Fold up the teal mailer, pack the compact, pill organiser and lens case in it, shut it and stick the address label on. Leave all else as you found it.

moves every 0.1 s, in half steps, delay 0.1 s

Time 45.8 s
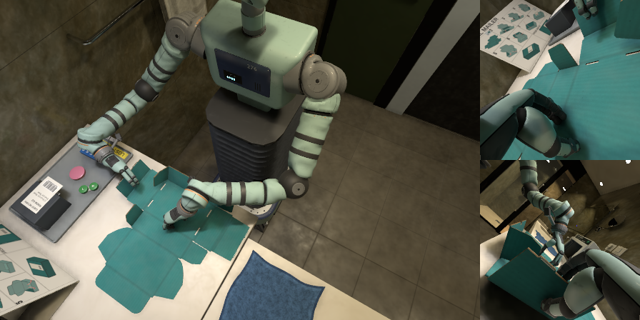C561 R402721349536587465562450440033t513516605i517561605m504561605e403703439 L441733316500600501591500542033t513485605i517440606m503439605e536695333

R543460473521500522500t500504500 Lt501501500m500499501
R520464486518500519500t500505500 Lt501500500
R476470511511500511500t500505499 Lt501499500
R455464523509500507500t501504499
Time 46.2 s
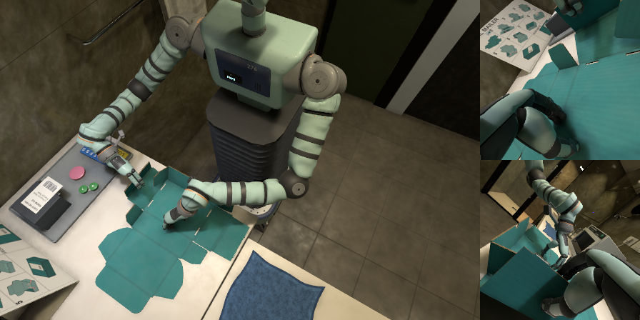C561 R408713345521595479568470433032t512517605i517561605m504561605e398698435 L442733316500600500591500542034t513485605i517440605m504439605e536695333

R460442519510500509500 Lt501498500i501497500
R476446509507500508500
R492472501t500499500 Lt501497500
Rt500498501 Lt501496500m500500501
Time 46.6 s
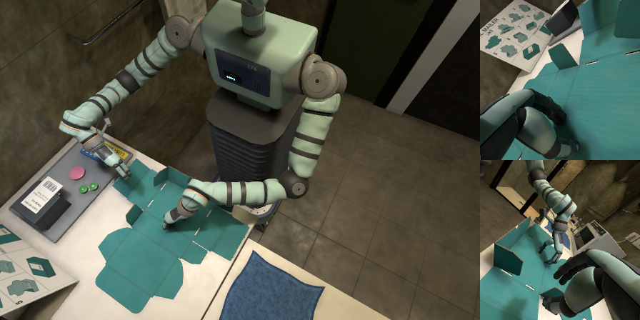C561 R400703350515598485570479432028t513520604i517561605m504561605e391689436 L442733316500600500591500542034t513485605i518438605m504438605e536695333

Li500499501
Lt500495501i500500501
R522496485504498505500 L506506500
R562488461512498510500e505492451 L506484500t500494500m499501501
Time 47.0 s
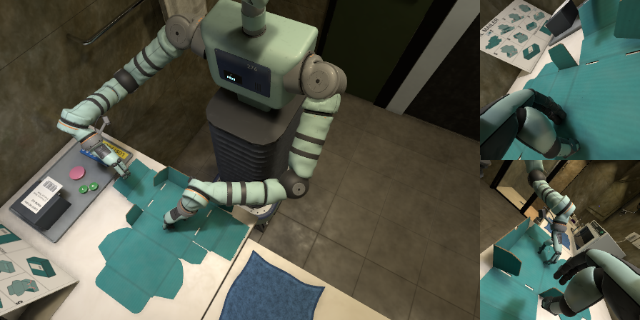C561 R400702349515598486570480432030t513518605i517561605m504561605e390688436 L442733316500600500591500542034t513484605i518438606m504438606e536695333

R589490447514500514500e513492433 L504460499i500501500
R598502443511502513500e522498429 L504442499t500499499i499502499m500501499
R593516447507502508500e533506434 L511440507t500502499
R585530453505502507500e539514440 L519446512499498503500
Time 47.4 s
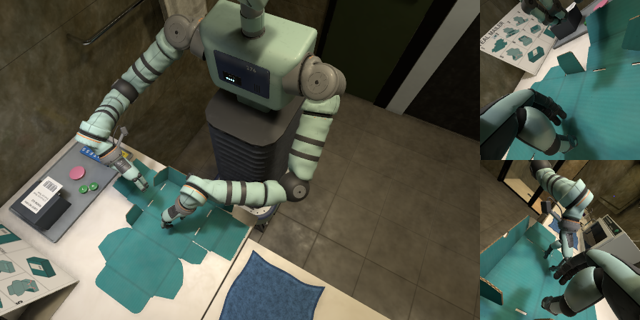C561 R418703337506600496571493430030t513518605i517561605m504561605e393687423 L442724316500600501591500542028t513480605i518439606m503439606e536693331

R565550463505502507500e542524458 L539458517498496505500
R541578478504502505500e542538482 L566476526496494506500
R524594489503500503500e542544499 L585486532495492508500
R515598494 L593488537495492508500
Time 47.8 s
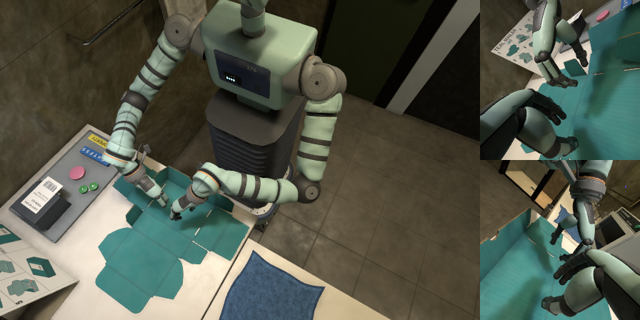C561 R430717330501600500571499429030t513518605i517561605m504561605e401692414 L453717320496600498589505545030t513482604i517440605m503439605e544694330

R508588499501500502500 L596488538495492508500
R503568501 L594490539497490508500
R501542502 L589496537497490508500
R501520504 L580504532497492508500
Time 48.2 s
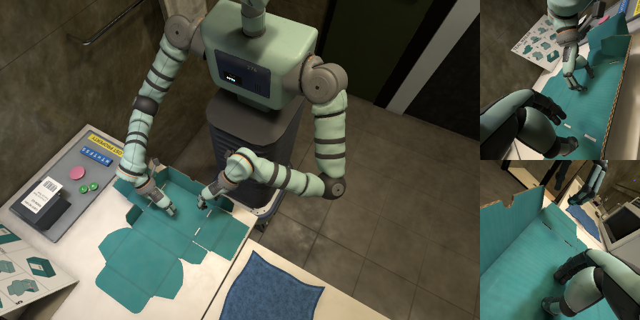C561 R432733330501600500571500429031t513517605i517561605m504561605e408699416 L473714328488599493585514551030t513482604i517440605m503439605e565699335

Rt500501500 L558530517498492505500
L525566497501492502500
L496562472500494500500
Ri501501500 L476520447
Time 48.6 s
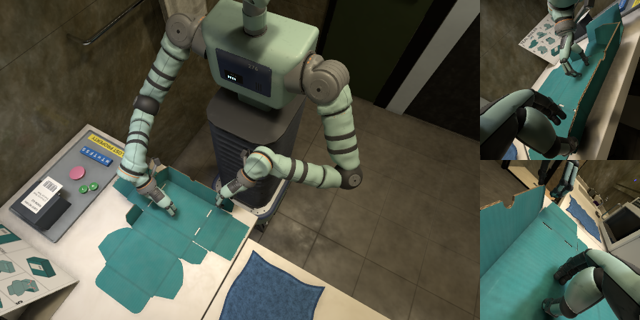C561 R432733330500600500571500429031t512517605i517560605m504561605e409699415 L483723330485598491581518556030t513482604i517440605m503439605e580702344

L458490441502500495500
Rt502502500 L445486450508500486500
Rt502503500i501501501m499500501 L433486470513500482500t499499500
L427488493513500482500
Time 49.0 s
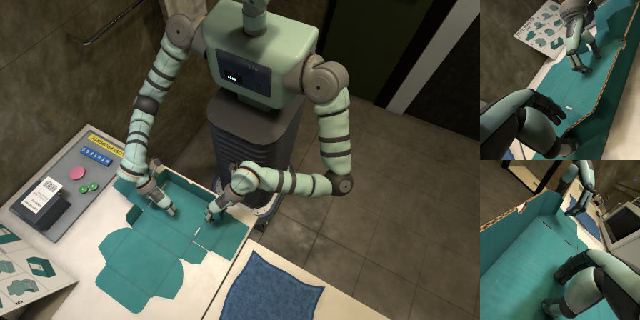C561 R432733330500600501571501429031t512516604i518560605m504560605e409699415 L474723319492600494582510557032t513484604i517440605m503439605e571700337

Ri501502501 L431492515511500483500
L441498535511500483500t501497500
Rt501504500 L456504547510500486500
L470510550508500488500
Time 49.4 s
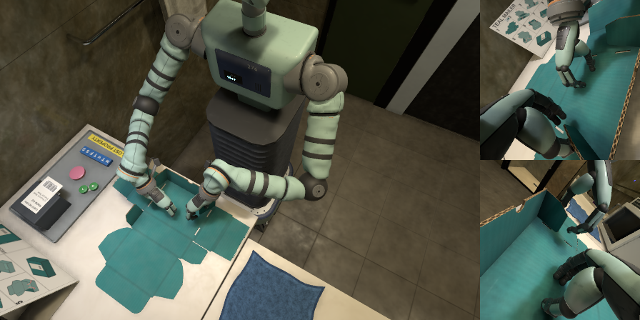C561 R432733329500600500571500429031t513517604i518560605m503560605e409699415 L460723324505600504582494557031t511483604i517440605m503439605e550698333

Rt501505500 L481514546507500491500
Ri500502501 L491516540505500492500t502499501
L497512527504500494500
Ri500502500m500501500 L500506511
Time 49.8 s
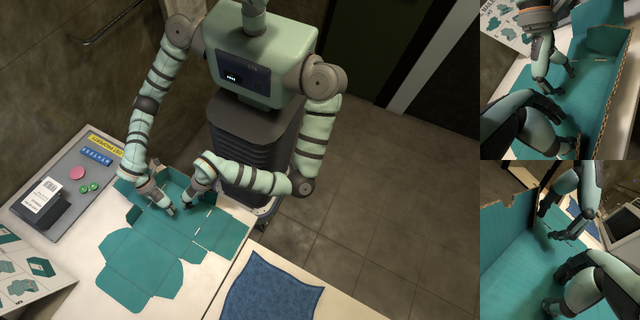C561 R432733330500600500571500429031t513517605i518560605m503561605e409699415 L457726334512599508581485556029t512481605i517440605m503439605e542699336

hold
Rt502505499i500502500 Lt501501500
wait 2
Lt501502499
Rt501504500 L499500498
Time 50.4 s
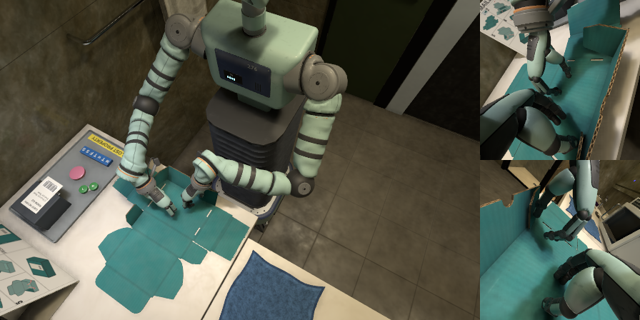C561 R432733330500600500571500430031t513518604i518561605m503561605e408699415 L457727335513599509581484556029t513481605i517440605m503439605e541700336

Rt501506500i500497500m500498500
Rt501510498i500494499m500497499 L499498498t500502500
Rt501513498i500493499m500496499
hold
R499518503t501510498 L501494497501502502500
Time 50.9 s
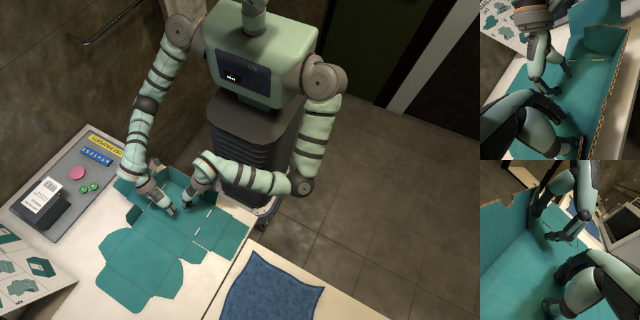C561 R432733330500600500571500429028t512518604i518560605m503559604e409699415 L457727334513599509581484556030t513482604i517440605m503439605e541699336

Rt501506499i500495499 L507478480495512508500t499501500
Rt500502500i500497500m500501501 L516460462489522517500
Rt500498501 L529452463490526519500
Rt500497501i500499501m500502501 L538454471492530518500
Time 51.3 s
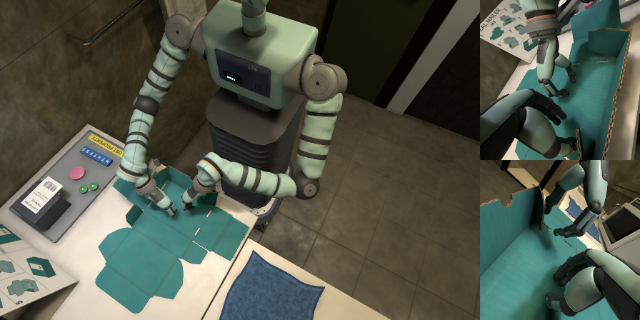C561 R432733329501600500571499429021t513525603i518559604m503558604e409699415 L458722330507600504587492549031t513482604i517440605m503439605e546698333

Rt500496501 L540462470494532517500t500499500
L540470464495532515500
Rt500496501i500501500 L536482454499532513500
Rt500495501 L533490445499532513500
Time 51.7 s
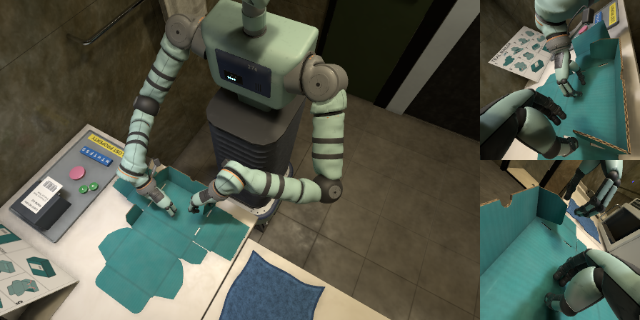C561 R432733329501600500571499429021t513524603i518558605m503558605e409699415 L467714322494600498596507527030t513482604i517440605m503439605e562694329

L534496442498534511500
Ri500501501m500502501 L538502443498534511500
L550514445501534513500
L559530448500534511500e535504513
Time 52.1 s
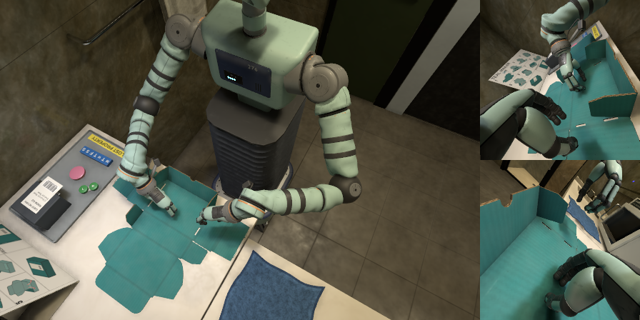C561 R432733329501600500571499429022t513524603i518559604m503558604e409699415 L474713310484599501599516502030t513482604i517440605m503439605e572689328

L565540452500534511500e523512517
L561546458502532510500
L539558472500520506500
L517568489498510501500
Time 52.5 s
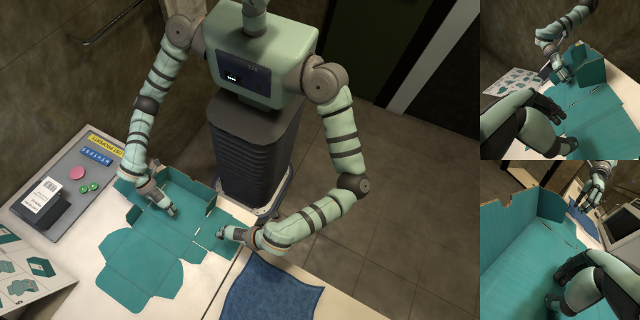C561 R432733329501600500571499429022t513524603i518558605m503558605e409699415 L488721299476597507594525477030t513482604i517440605m503439605e578690331

L502550499
L494524502
L488508507
L483502511500500500500
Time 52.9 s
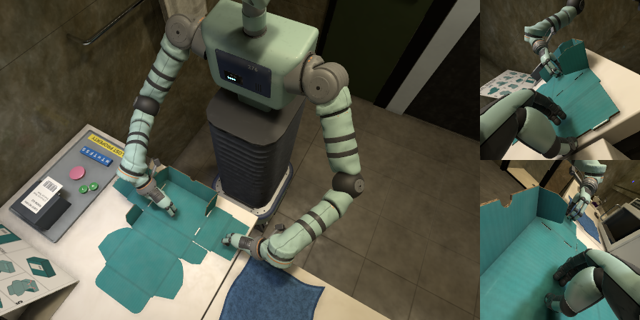C561 R432733329501600500571499429022t513524603i518558605m503558605e409699415 L490732298475597508593526473030t513482604i517440605m503439605e576694333

L485500510
L488500507
L489494506t502497501
L491486505
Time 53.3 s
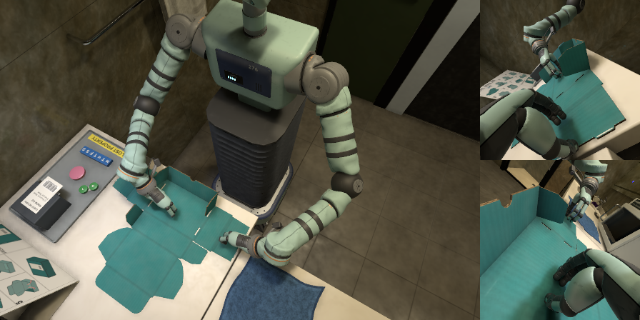C561 R432733329501600500571499429022t513524603i518558605m503558605e409699415 L488732299475597507593526473033t511485604i517440605m503439605e575694333

L493476505t503494500
L491470505t503492499
L488470507t503491499
L483468511t503490499
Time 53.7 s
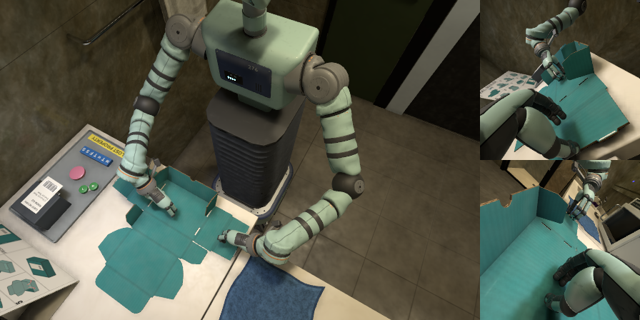C561 R432733329501600500571499429022t513524603i518558605m503558605e409699415 L488728299475597507593526473036t511488605i517440605m503439605e576693332

L479466512t504488499
L476468516t504486498
L472472517t504484498
L468474518t505483497
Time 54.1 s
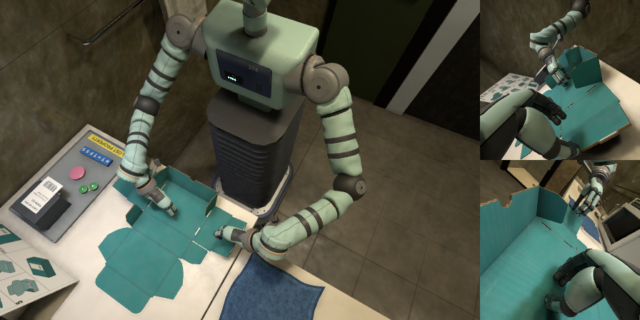C561 R432733329501600500571499429022t513523603i518558605m503558605e409699415 L485721301476597507593525473037t511489605i517440605m503439605e575691330

L465480522t505481497
L464488522t505481497
L464498522t505482497
L467500515
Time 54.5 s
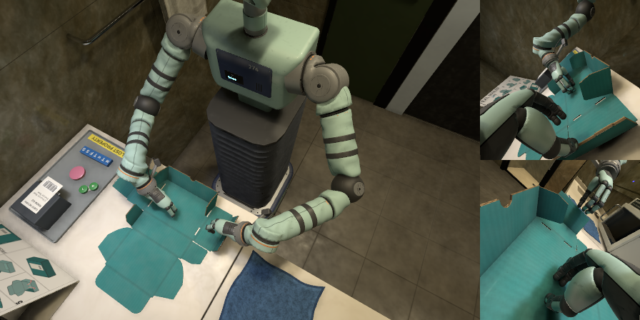C561 R432733329501600499571499429022t513524603i518558605m503558605e409699415 L479716304476597507593525473027t513479604i517440605m503439605e572689328

L484484485499500503500t501498500
L497470452495500504500t498508502
L479494446488504507500t497512502
L454528451479506512500t497511502
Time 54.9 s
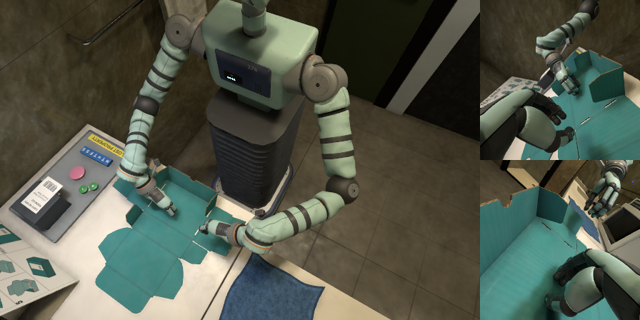C561 R432733329501600499571499429022t513524603i518558605m503559605e409699415 L475713301474596506592526472019t516471602i517440605m503439605e568688326

L440544454473508514500
L441544458473508513500
L463526476484504508500
L486508492
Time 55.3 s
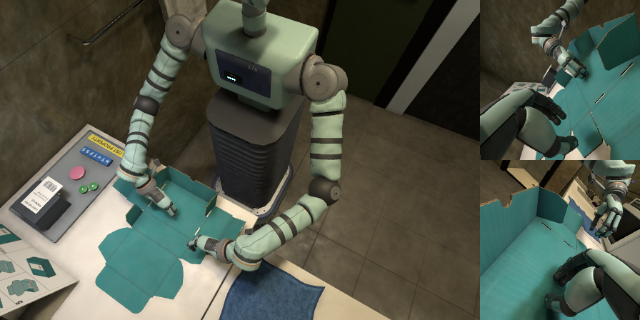C561 R432733329501600500571499429022t513524603i518558605m503558605e409699415 L464721289465593492588529462029t513481604i517440605m503439605e555691327

hold
L499498503497500499500
hold
hold
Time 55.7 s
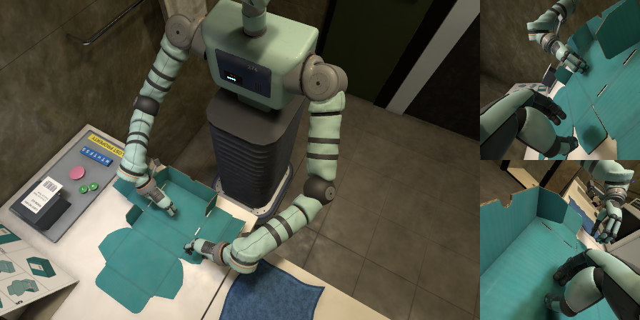C561 R432733329501600499571499429022t513524603i518558605m503558605e409699415 L463722288464593489587529461030t513481604i517440605m503439605e553691327

hold
hold
hold
L496498501
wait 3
L498530501
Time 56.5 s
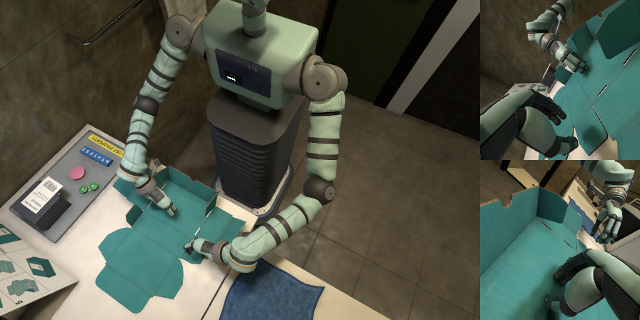C561 R432733329501600499571499429022t513524603i518558605m503558605e409699415 L462722289464593489587529461030t513481604i517440605m503439605e553691327

L497558499
L497546499
L495522504
L490508508500500500500
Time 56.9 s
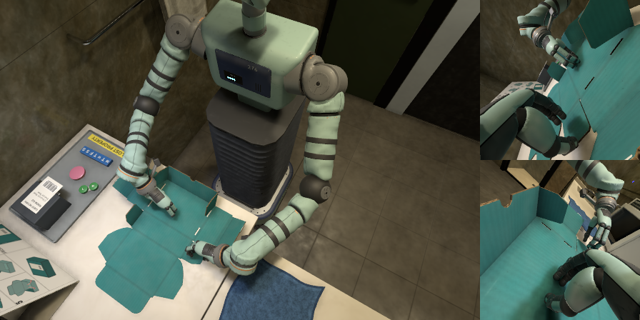C561 R432733329501600500571499429022t513524603i518558605m503558605e409699415 L462731288464593489587529461030t513481604i517440605m503439605e551694329

L485502510
L484502508t501500500
L487500505
L491494504t502497500
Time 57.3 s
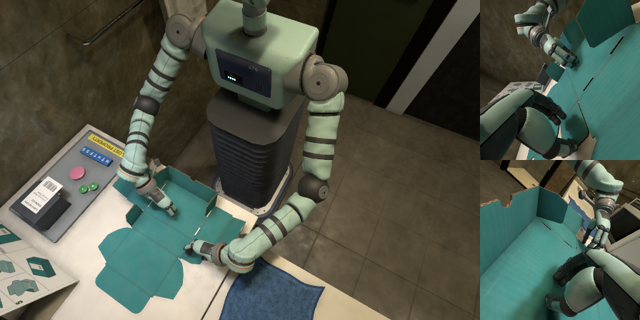C561 R432733329501600499571499429022t513524603i518558605m503558605e409699415 L460732290464593489587529461033t511484604i517440605m503439605e550694330

L493486503t503495500
L493476505t503494500
L493472505t503492500
L489470506t503491499
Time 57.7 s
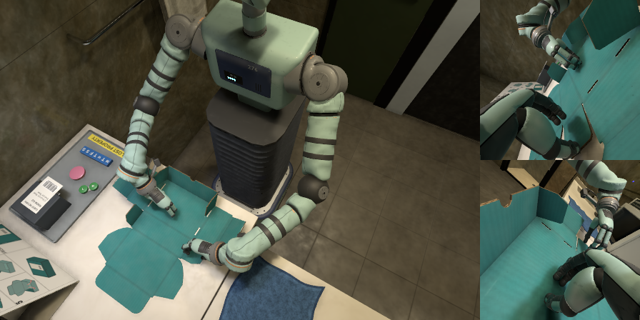C561 R432733329501600500571499429022t513524603i518558605m503558605e409699415 L459729290464593489587529461036t512488605i517440605m503439605e550694329

L485466510t503489499
L479464512t503488498
L476466516t503487498
L470470518t503486498
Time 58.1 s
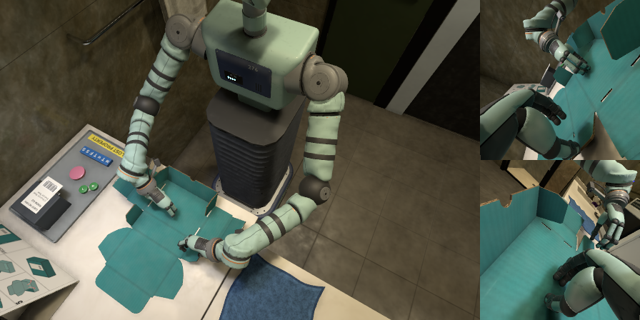C561 R432733329501600500571499429022t513523603i518558605m503558605e409699415 L457722291464593489587529461036t512488605i517440605m503439605e550692327

L465476520501500502500t504487498
L464484522t504487498
L470496518
L509506495
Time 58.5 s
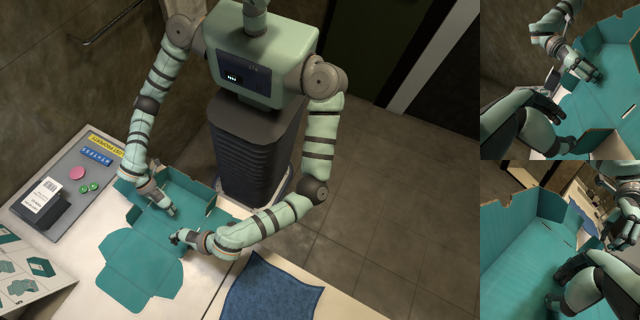C561 R432733329501600499571499429022t513524603i518558605m503558605e409699415 L451716295464593488587529461025t512477603i517440605m503439605e547690326

L547514471t503501501
L549528471t503505502
L535542478t502506502
L524548484t501506501
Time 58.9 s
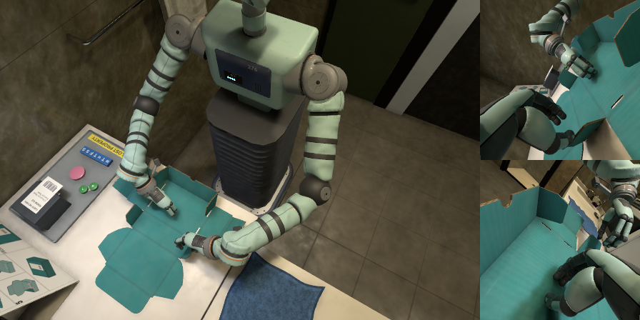C561 R432733329501600499571499429022t513524603i518558605m503558605e409699415 L457720291464592489587530461022t514474603i517440605m503439605e550691327

L517542487t501504501
L494520500t500503500
L472498517t498503500
L465476522
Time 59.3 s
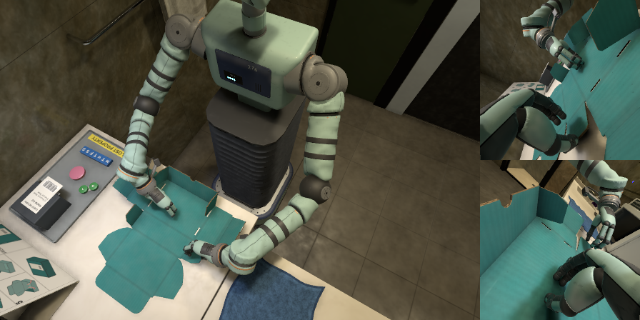C561 R432733329501600500571499429022t513524603i518558605m503558605e409699415 L460728289463592489587530461030t515482605i517440605m503439605e550693329

L465464520t499494499
L457464523t500488499
L450472527t500483499
L444484532t503480499
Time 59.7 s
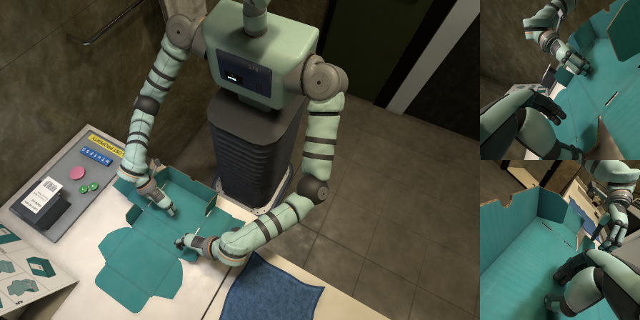C561 R432733329501600500571499429022t513522603i517557605m503558605e409699415 L454722292464593488588529461044t510496604i517440605m503439605e547691328

L443500535t506476498
L440518533t509470498
L441536531t514467498
L449556524t520468498
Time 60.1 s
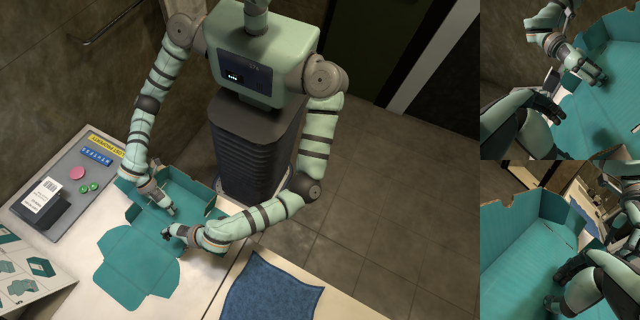C561 R433733330500600500571500429023t512521603i517556604m503558605e409699415 L444717299465593486588527461043t496495602i517440605m503439605e541689327

L460544517t508496500
L476532516t500510502
L489522511t498514503
L501488502t498510502
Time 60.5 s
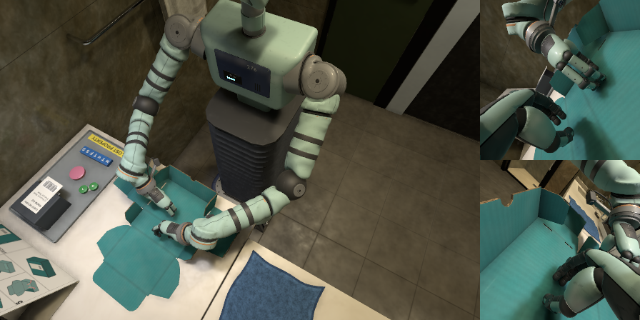C561 R432733330501600500571499430024t514522603i518557605m503559605e409699415 L435728303464593489587529461020t515472603i517440605m503439605e533693332

L513454495
L530444484
L540446476
L538452477
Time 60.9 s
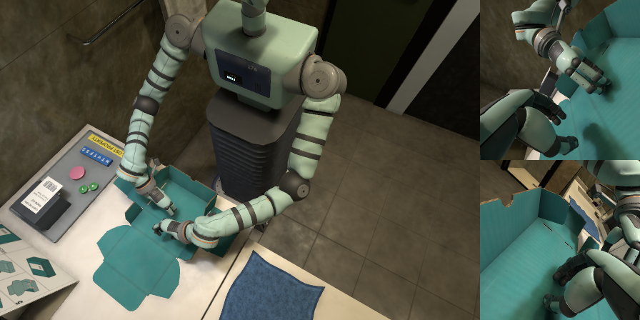C561 R432733330501600500571499429024t514522603i518557605m503559605e409699415 L438721302464593489587529461030t513481605i517440605m503439605e537691330

L530460482
L515476490
hold
hold
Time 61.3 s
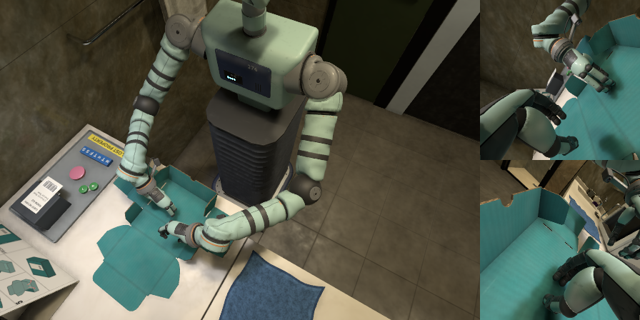C561 R432733330501600500571499429024t514521603i518557605m503558605e409699415 L445713298464592489587530461030t513482605i517440605m503439605e543688326

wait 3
L500500500
hold
hold
L528506479500502500500
L555514458500504500500
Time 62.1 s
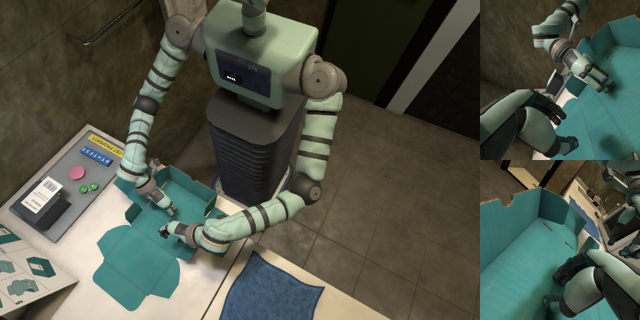C561 R432733330501600500571499429024t514522603i518557605m503559605e409699415 L446713298464592489587530461030t513482605i517440605m503439605e543688326

L561518453500506500500
L555526460
L533546475
L508562493
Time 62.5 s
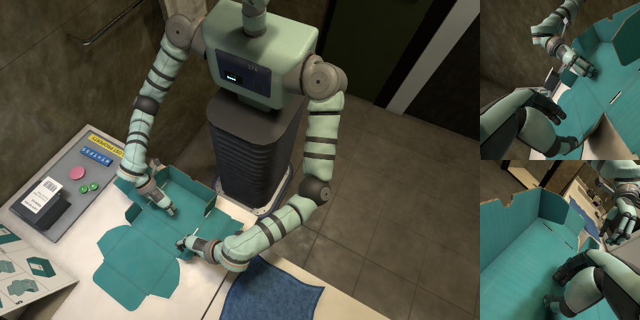C561 R432733330501600500571500429024t514521603i518557605m503558605e409699415 L458718289463592490586530458030t513482605i517440605m503439605e549689325

L485542510
L470510518499500498500
L467484521
L467470521
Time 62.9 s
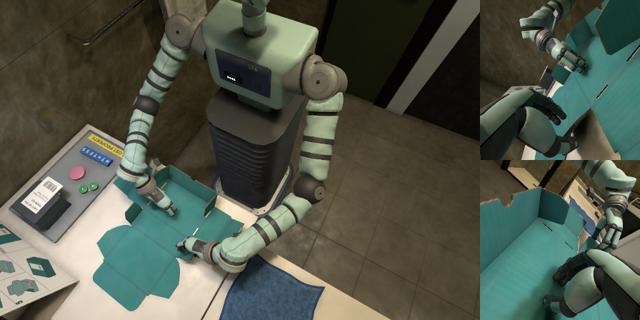C561 R432733330501600500571499429024t514521603i518557605m503558605e409699415 L455725291464593490586529458030t513482605i517440605m503439605e546692328

L465472522
L462478523
L461486526
L459494526
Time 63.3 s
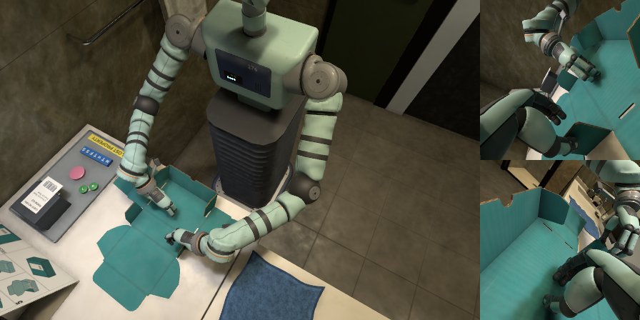C561 R432733330501600500571500429024t514521603i518557605m503558605e409699415 L447720296464593490586529458031t513483605i517440605m503439605e542690327

L458504525
L460514524
L464522524
L469528520t500498499
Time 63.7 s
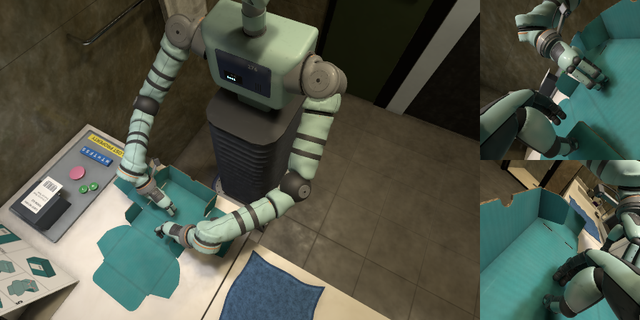C561 R432733330501600500571499429024t514521603i518557605m503558605e409699415 L438722301464593490586529458031t513483605i517440605m503439605e536690329

L476536516
L481534512
L495496504t500499500
L513456495
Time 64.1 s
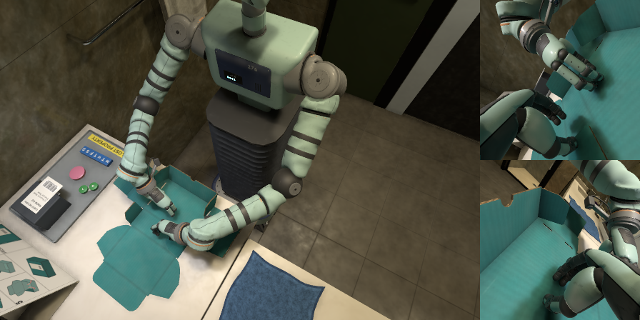C561 R432733330501600500571499429024t514521603i518557605m503558605e409699415 L433729304464593490586529458030t513481604i517440605m503439605e530692333

L530444484
L540446476
L538452475t500501500
L528460479
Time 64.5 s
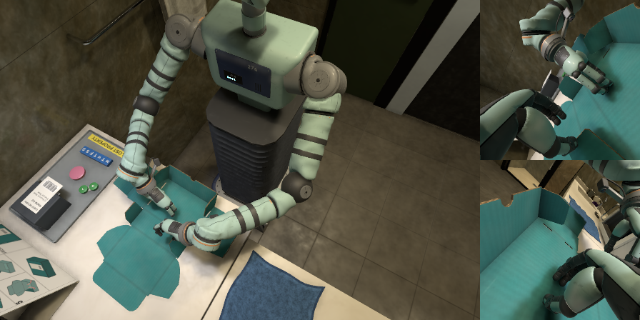C561 R432733330501600500571499429024t514522603i518557605m503559605e409699415 L440717301464593490586529458029t513481604i517440605m503439605e537690328

L515478488
L503492497
L500498500
hold
